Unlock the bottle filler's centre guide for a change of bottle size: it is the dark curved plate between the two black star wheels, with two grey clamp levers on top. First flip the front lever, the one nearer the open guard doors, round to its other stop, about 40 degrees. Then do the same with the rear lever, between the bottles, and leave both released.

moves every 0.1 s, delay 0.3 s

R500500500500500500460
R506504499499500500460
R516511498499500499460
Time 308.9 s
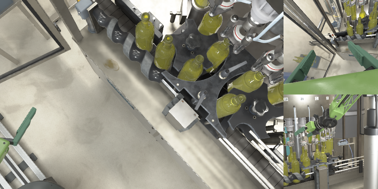C579 R427658276525547585587527459104e356564145

R528519497498500498460
R538525496498501498460
R543528496498501498460
R544530496497501498460
R544529495497501498460
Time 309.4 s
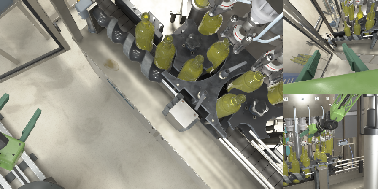C579 R438666275526549583588524459054e362564152

R543529496497501498500
R544530497
R544530497498501498500
R544529496497501498500
R543529497497501498500
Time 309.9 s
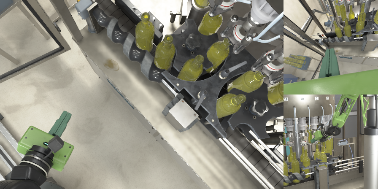C579 R462682273528552581588519457000e382568167

R543530499498501498500
R543530499498501498500
R544530499498501498500
R543530500498501498500
R544530501498501498500
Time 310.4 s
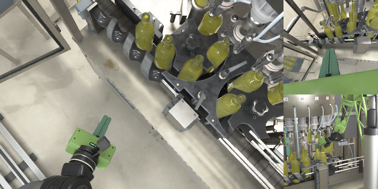C579 R486698272531554578588514455000e405575179

R543529502498501498500
R543530502498501498500
R543530504498501498500
R543530505498501497500
R542530507
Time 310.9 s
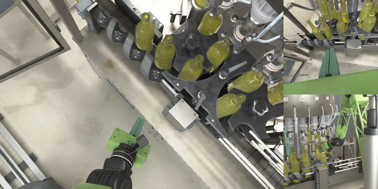C579 R509714273534556575588509454000e428587188

R541531509499501498500
R541530511499502498500
R537527513499502498500
R531523514499501498500
R523518513
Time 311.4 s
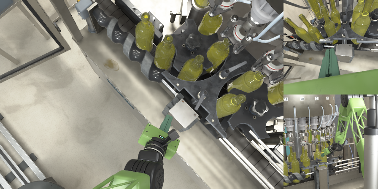C579 R532731277537557573588505452000e448602196

R516513511499501499500
R510508507499501499500
R505504504
R502501502500500499500
R501500501
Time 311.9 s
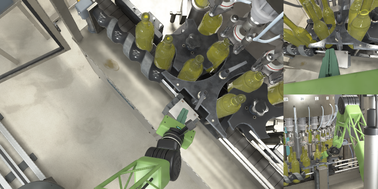C579 R544740284539558572587502451000e457612202

R500500500
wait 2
R501501501
R505506505
R509512511
R512516515
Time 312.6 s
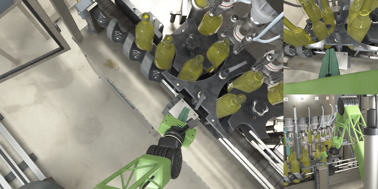C579 R544740284539557572587501451000e458613203

R514516515
R514514512
R513510508499501499500
R511505501
R510501496
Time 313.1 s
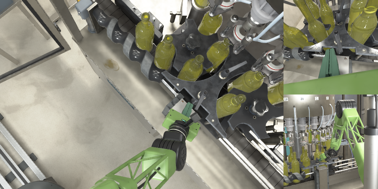C579 R550747290539558572587501451000e464621208

R510500493500501500500
R512500493
R515500493500502500500
R518500493
R516501495499502500500
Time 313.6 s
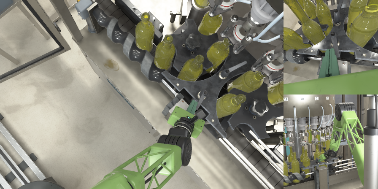C579 R554749292540558571587501451000e466623209

R511500497499502500500
R509500498498503501500
R509500498498503501500
hold
hold
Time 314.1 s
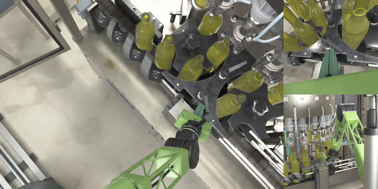C579 R561749289541559569586501448000e468625207

hold
R498494499497503501500
R493487499495504503500
R495479503495506503500
R502477507495507502500
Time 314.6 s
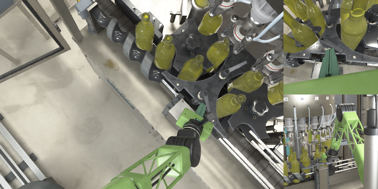C579 R561750289542561567585501447000e467624208

R510479515496507501500
R516480520497508500500
R521484525498509499500
R525487529500509497500
R530491530501510496500
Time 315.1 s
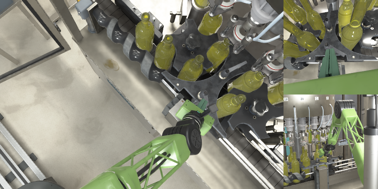C579 R562739293547568557578499437000e460619211

R535497531502511496500
R539500531503512495500
R542506527503512495500
R541510522504513495500
R536512515504512494500
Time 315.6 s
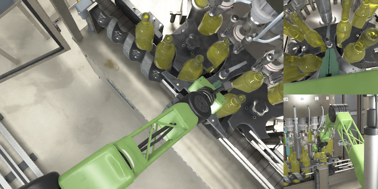C579 R577734308560564548565496424000e463630223

R530512512504511493500
R525512509503510493500
R520512507503508493500
R513508504503505493500
R507504503502503495500
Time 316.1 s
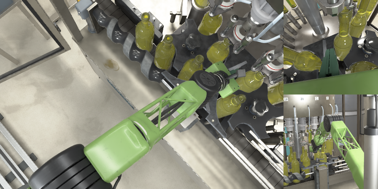C579 R596740317575555537546496412000e470648234

R503503502
hold
R500500500500500499500
hold
R500500500
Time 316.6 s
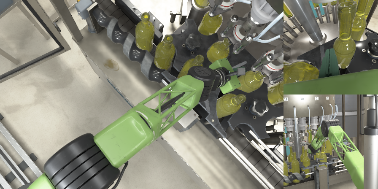C579 R601743319581548533540495408000e472653237

hold
hold
R499500504500498500500
R498500507500495499500
R497499509500494499500
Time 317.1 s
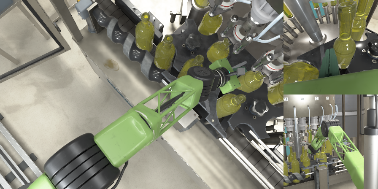C579 R601743319582547533540495408000e472653237

R496499510500493500500
R496498513500492500500
R495498516500491501500
R493497519500491502500
R493497514499492503500
